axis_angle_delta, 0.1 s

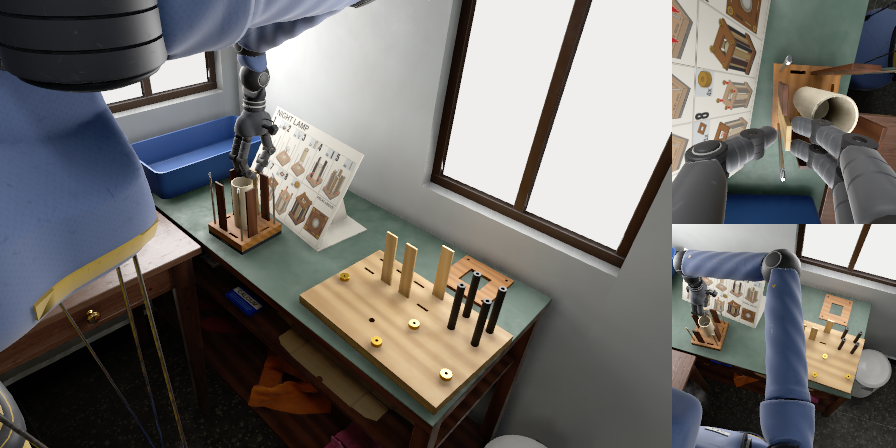R 739 192 944, -7 1 -100, -99 14 7, 15, tips 0 -20 176, 15 18 177, -15 18 178. Camera -178 -670 1611, 70 44 -56, 56 -83 5

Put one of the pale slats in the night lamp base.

position: 0.0 0.0 0.0; gripper: 1.8; thumb: 0.0 -0.1 0.1; index: 0.0 0.2 0.1; middle: 0.0 0.1 0.0
